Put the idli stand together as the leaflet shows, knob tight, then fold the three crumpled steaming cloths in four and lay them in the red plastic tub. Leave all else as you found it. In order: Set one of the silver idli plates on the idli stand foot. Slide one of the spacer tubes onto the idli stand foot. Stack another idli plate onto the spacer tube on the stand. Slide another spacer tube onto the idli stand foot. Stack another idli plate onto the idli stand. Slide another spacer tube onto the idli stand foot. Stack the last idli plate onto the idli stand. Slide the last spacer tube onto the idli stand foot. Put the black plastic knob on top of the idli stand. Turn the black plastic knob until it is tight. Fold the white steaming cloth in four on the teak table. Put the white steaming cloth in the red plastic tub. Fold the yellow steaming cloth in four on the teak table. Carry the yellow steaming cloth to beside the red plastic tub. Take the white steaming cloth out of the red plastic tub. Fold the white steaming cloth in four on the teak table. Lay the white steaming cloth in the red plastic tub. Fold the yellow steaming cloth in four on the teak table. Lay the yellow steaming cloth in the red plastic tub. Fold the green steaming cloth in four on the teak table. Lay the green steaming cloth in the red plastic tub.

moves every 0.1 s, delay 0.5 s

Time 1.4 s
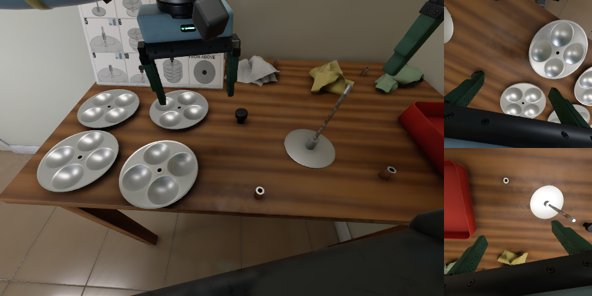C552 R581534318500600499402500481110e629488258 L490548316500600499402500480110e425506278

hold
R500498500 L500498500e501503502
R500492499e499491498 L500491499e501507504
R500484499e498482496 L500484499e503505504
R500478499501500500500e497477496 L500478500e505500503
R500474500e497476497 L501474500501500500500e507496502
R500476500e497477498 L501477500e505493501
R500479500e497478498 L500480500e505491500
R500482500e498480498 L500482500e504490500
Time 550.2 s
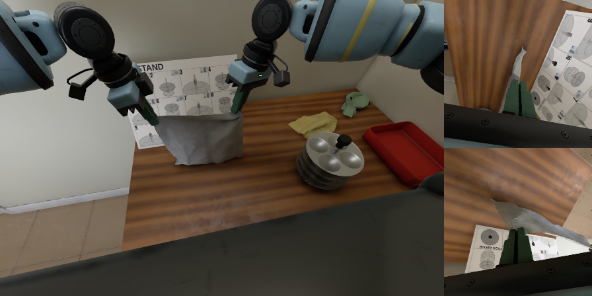C552 R510582341473596488432472432003e596527313 L458582330520598504480500598002e391524275

R504514482499502499500 L503514482
R504514482e507501497 L504513482
R504513482500502500500 L504513482e496501497
R503512482499502500500 L503513481
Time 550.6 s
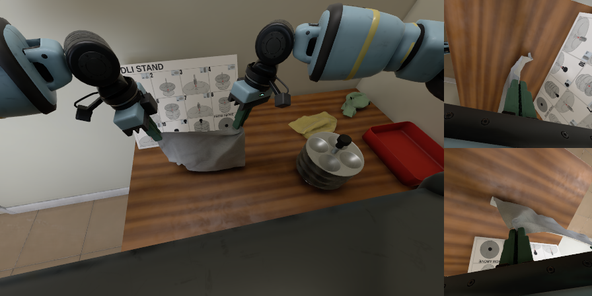C552 R512589334473595488430471434003e599530312 L460589323520598504480500598002e388526273

R503512481499502500500 L504512481
R504513481 L504513481
R504512481499502500500 L504513481
R504511481499502499500 L504511481
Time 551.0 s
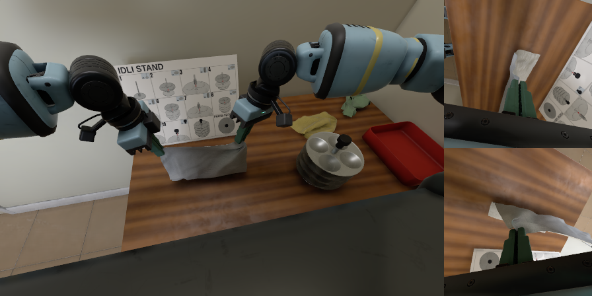C552 R514595326473596488428472436003e603531311 L462595315520598504480500598002e386528272

R504511480499502499500 L504511480
R504511480 L504511480
R504511480500502500500e505501497 L504511480e499502499
R504510480499502500500 L504510480
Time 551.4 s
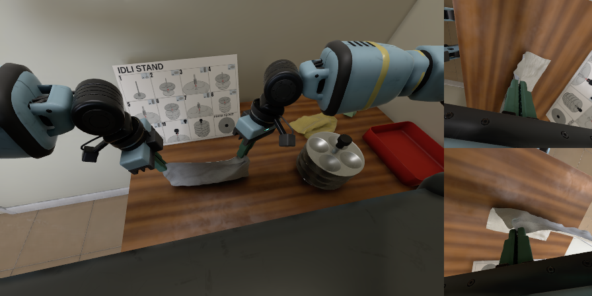C552 R515600317473595488427471439003e606534309 L463600307520598504480500598002e385530270

R503508482499502500500 L503508482
R503508484 L503508484
R503505488 L503505488
R502503491500501500500 L502504491
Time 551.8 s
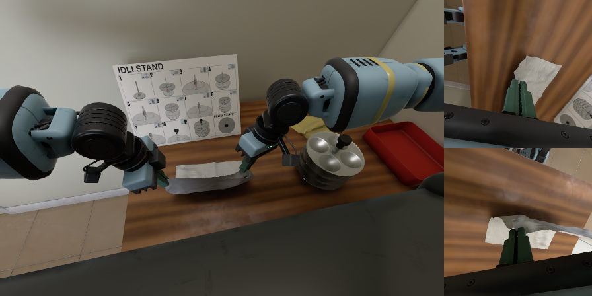C552 R517605309473595487425471441003e608535308 L465605298520598504480500598002e384532270

R501502495 L501502496
hold
hold
hold
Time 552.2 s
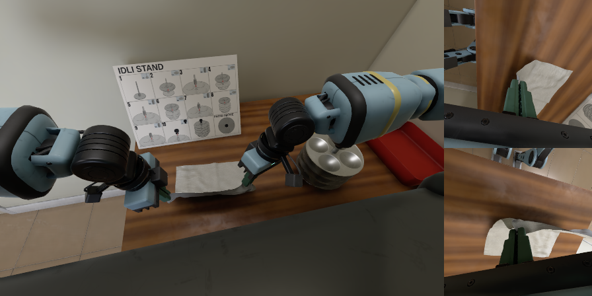C552 R519609301473595488423471443003e609537308 L466609290520598504480500598002e383534270

hold
hold
R500500505499501500500 L499500505499501500500
R500500510498503500500 L499501511497501499500
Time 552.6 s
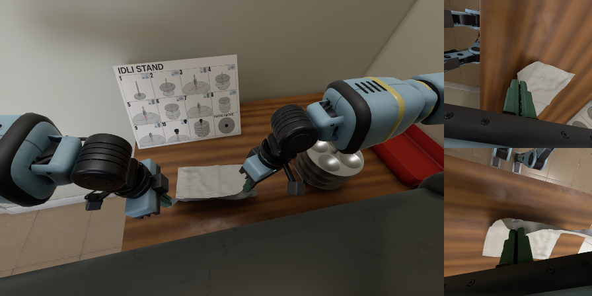C552 R519610300473595488423471444003e609538307 L467610289520598504480500598002e383534270

R500502513498505501500 L499503515496502499500
R500503515498506501500 L498504518495503499500
R501504516498506501500 L498505520494503499500
R501505517498506501500 L499505520494503499500
R500506517498506501500 L499506519495503499500e508504508
R500506516498506501500e498501501 L498507519494502498500e509505508
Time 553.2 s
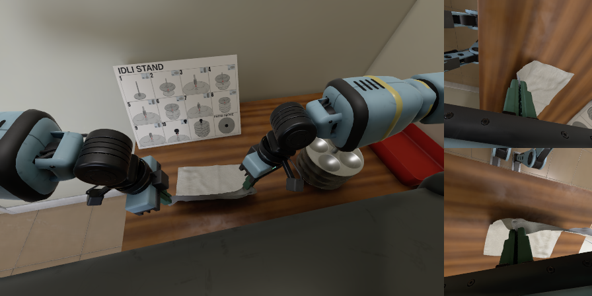C552 R519610302472595487421470447003e610538307 L467610292521598501481503598002e384535271

R500507515498506500500 L498508518494502498500
R500508516498507499500 L498509519494503498500
R500512514498506499500 L498512518493503499500
R500513514498506500500 L499513517493502499500
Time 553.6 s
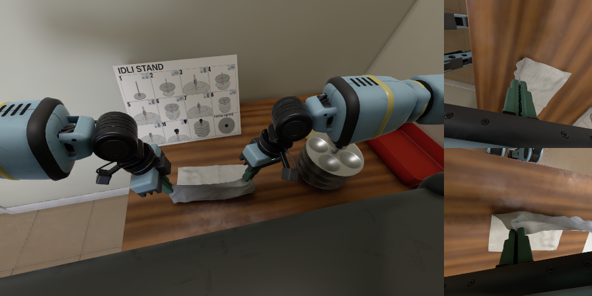C552 R519612310469594487417467456003e610540307 L466612301523597491486512598002e387537274

R500514514498506499500 L499513516493502498500
R500514514498506499500 L498514516493503498500
R500515513498506499500 L498515515494503499500
R501516512498506499500 L499515514494502499500
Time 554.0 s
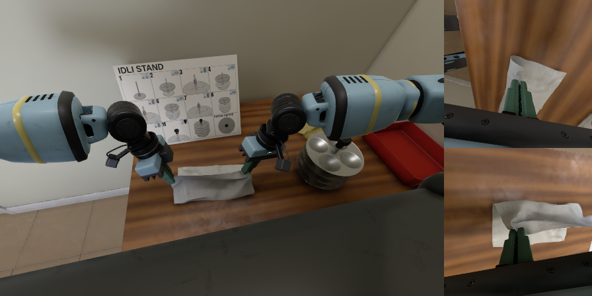C552 R519615316468594486413466465003e609542308 L465616309525595481491522597002e392542278

R501517511499506499500 L499515514494502499500
R500518511499506499500 L499516513495502499500
R500518509498506499500e493506503 L499516511495501499500
R500516508498505500500 L499514509496501499500
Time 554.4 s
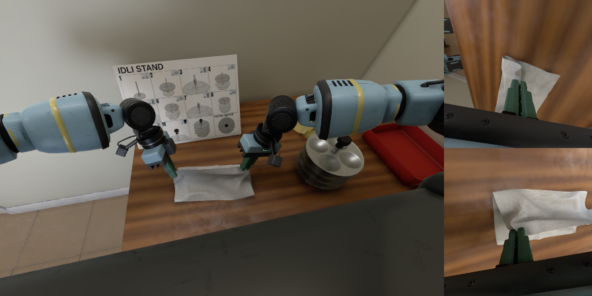C552 R519621322468594486410465474003e606545309 L464622316526591469495533594002e399549282

R500512506499504500500 L500511506497501499500
R500509503 L500508504498501499500
R500505502 L500504502
hold
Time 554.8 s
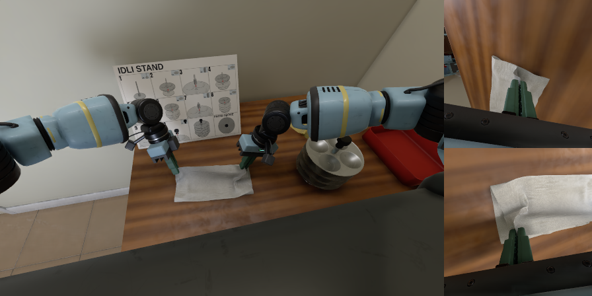C552 R519629327468594486407466484003e603549310 L464629322527588460499542591002e408555285

R500500500500501500500
hold
R501500500
hold
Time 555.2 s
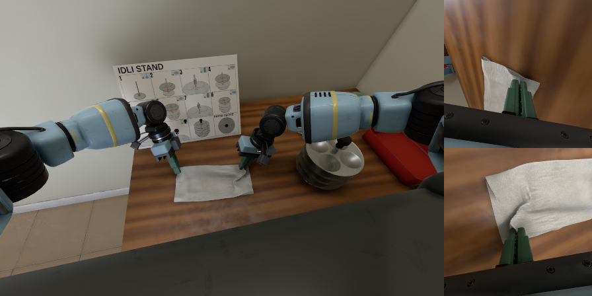C552 R519634329468594486407466489003e602551310 L464634324528585456501546589002e412559286

hold
hold
R503500500500500498511
R505500501501499497523
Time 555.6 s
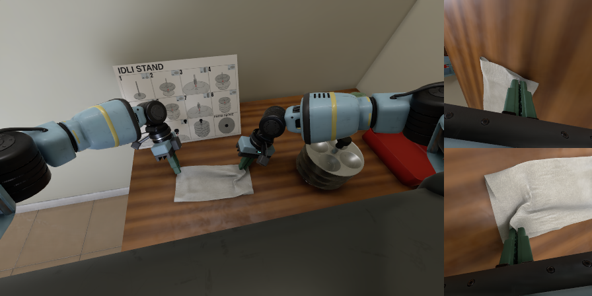C552 R519635330468594486406466489003e602551310 L464634324528585456501546589002e412559286

R506499501501499497500
R506499501501500497500
R504500501
R501500501500500499500
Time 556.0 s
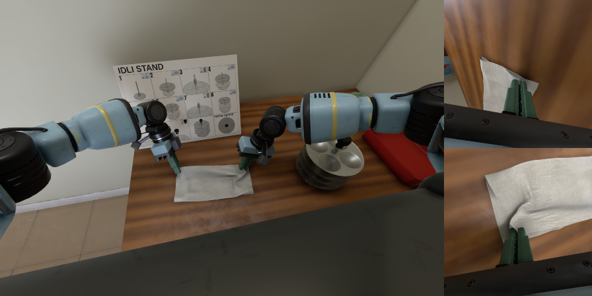C552 R519635330469594487406468489011e602551310 L464634324528585456501546589002e412559286

L500501500499500500500
hold
R500500500 L500500500
hold
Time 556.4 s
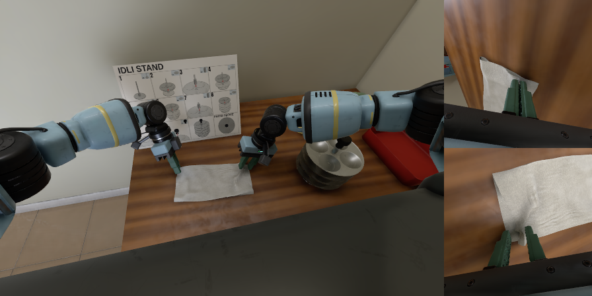C552 R522634330473595488405471488026e603550310 L464634324528585456501545589002e412559286

R501500500
R508500502501500496500
R514499504503500492503 L500499500501500500513
R515493505504500491500 L500499501
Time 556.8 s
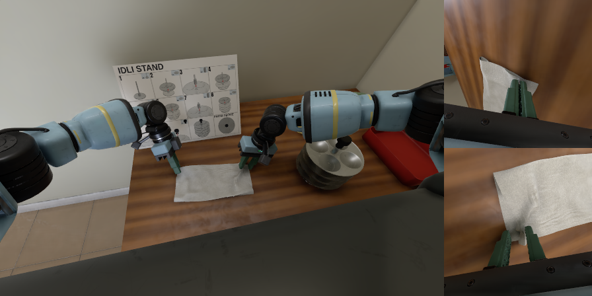C552 R522634330473596488405472488026e602550311 L464634324528585455501546589002e413559286

R514487503504500491503e499484502 L500499502501500500518
R509480499503501492500e499481502 L498494505e503493503
R503476495503502494503e500482501 L496487508e502489503
R500479492503503496500 L495479508
R499487490503503497500 L494475505502499501503
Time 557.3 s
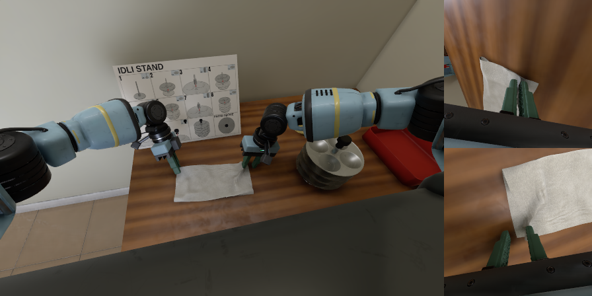C552 R527633332482598491403481487029e603547311 L464634325528586456501545589015e412559286

R498492491 L493475504505496502500
R497496491500501499500 L492480500508493502500
R497498492 L490483497509493502500
R497498492500500499503 L487482496509493502500
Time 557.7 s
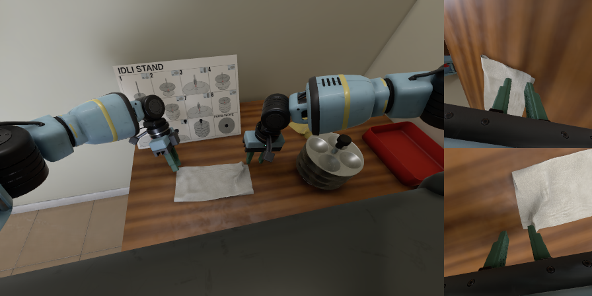C552 R529624330491600497401491489034e603540311 L462628327528586457501545589024e412555287

R498498493 L484483494509493501500e469481482
R498499493500501500500 L482484492509493501503
R498499493 L479485489509493502500
R498499494500501499500 L477486487509493502500
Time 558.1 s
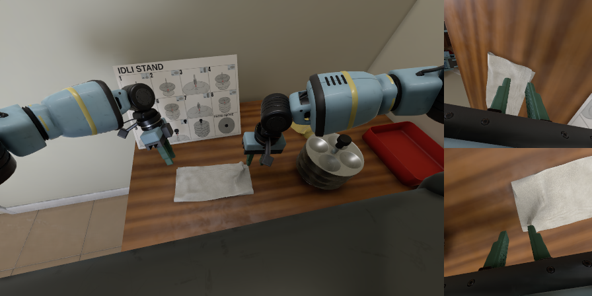C552 R528622326493600499401493491034e603538311 L459619328528591469492535593027e402547283

R497499495 L474487486510493502500
R497500495 L472489484509493502500
R497500496499501500503 L474491483508494501500e474490468
R498500497 L477493485507495501500
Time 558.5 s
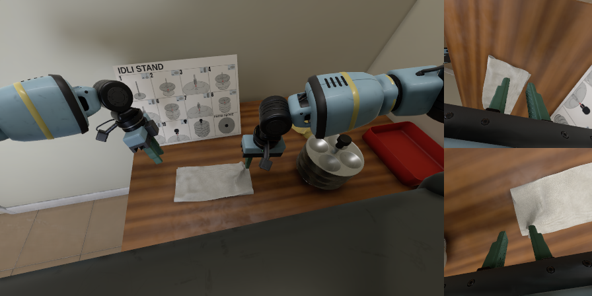C552 R527621323494600499401493492037e602538311 L451612324528595485480521596030e388540274

R499500498 L481496487505496501500
R499500499 L485498490504497501500
L492499495502498501500
hold
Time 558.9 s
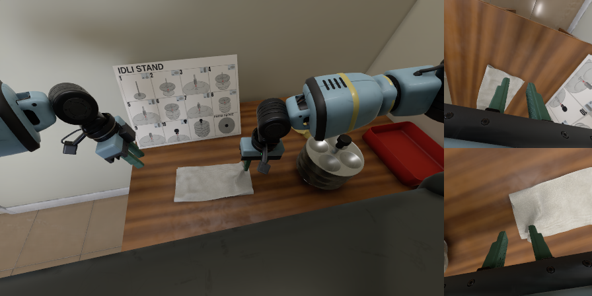C552 R526621321494600499400494493040e601538312 L439606317526597502470506595030e375535260

hold
hold
hold
R499506500501500499500
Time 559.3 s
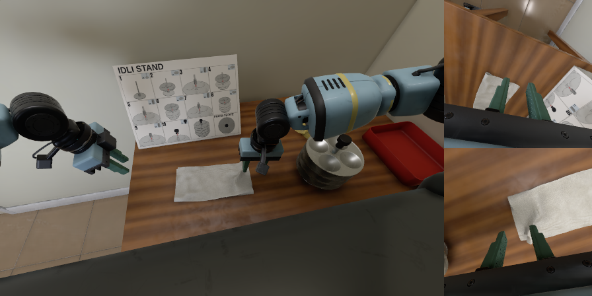C552 R526621320494600498400494494040e601538312 L433605313524597510465499594030e370534252

R497512500501499499503
R496518499 L500500500
R496522500500499499500e490509504
R495524499500498499500e488509505
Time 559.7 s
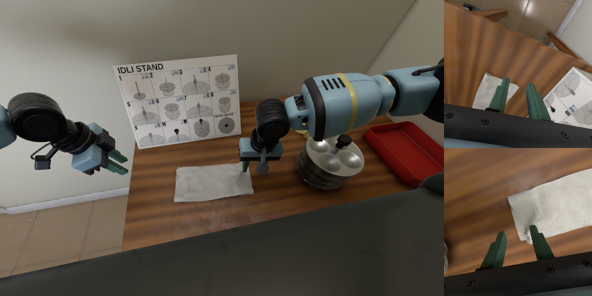C552 R525621320494600498400494494040e601538312 L433605313524597509465500594030e370534252

R496522500501498499500
R497517500
R498511500
R499506499
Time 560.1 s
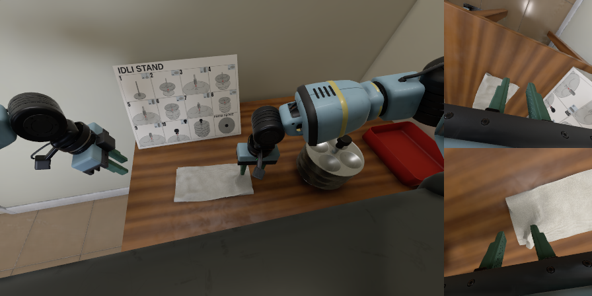C552 R524628320496600499400496492043e597542314 L433605313524597509465500594030e370534252

hold
hold
hold
R500502500
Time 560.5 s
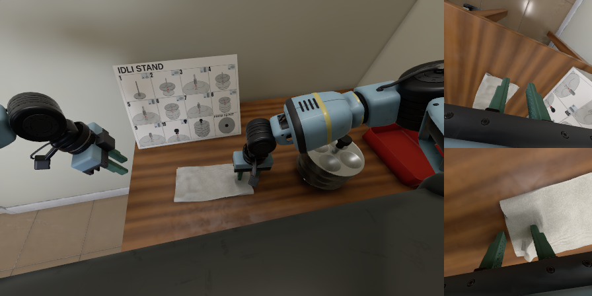C552 R522636320497600500400497491043e593545315 L433605313524597509465500594030e370534252

R500503500
R500504500
R500504500
R500504500
R500504500
hold
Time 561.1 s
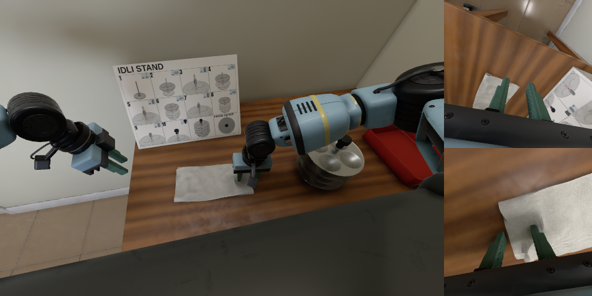C552 R522637320497600500400497491043e593546315 L433605313524597509465500594030e370534252

R499504500500500500494
hold
R497503500500500501490
R496503500500500501490
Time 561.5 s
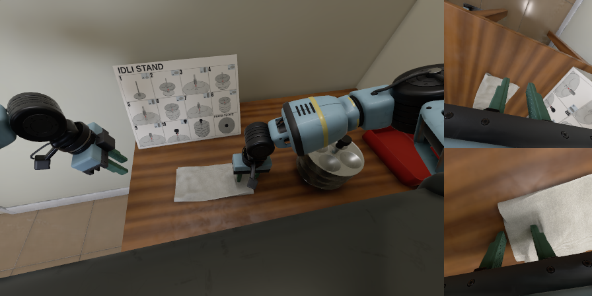C552 R522638320497600500400497491043e593547315 L433605313524597509465500594030e370534252

R497503500500500501494
R497504500
R497504500500500501493
R496503500
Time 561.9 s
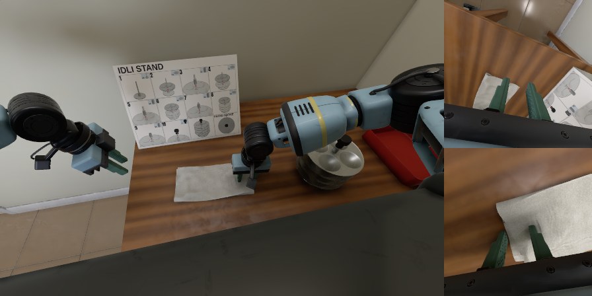C552 R522638320497600500400497491031e592547315 L433605313524597509465500594030e370534252

R497503500499500500494
R497503499
R497504499500500500495
R495504499500500501495
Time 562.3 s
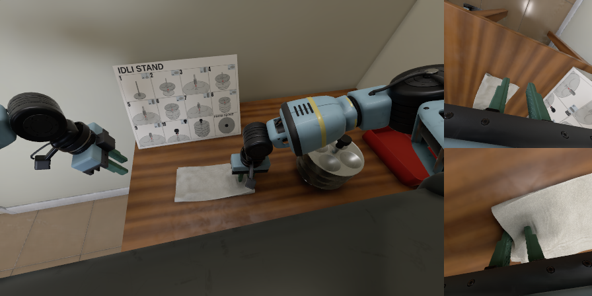C552 R521638320496600500401496491018e592547315 L433605313524597509465500594030e369534252

R495503499
hold
hold
R499504500
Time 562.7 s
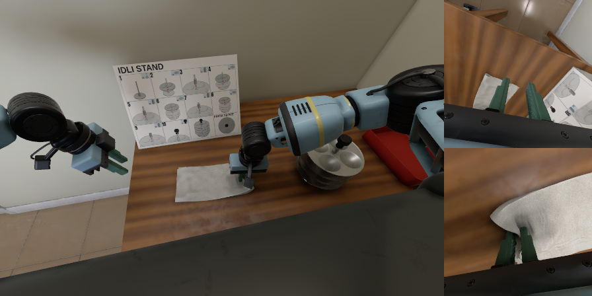C552 R519637320496600499401496491006e591547315 L433605313524597509465500594030e370534252

hold
hold
hold
R499498500
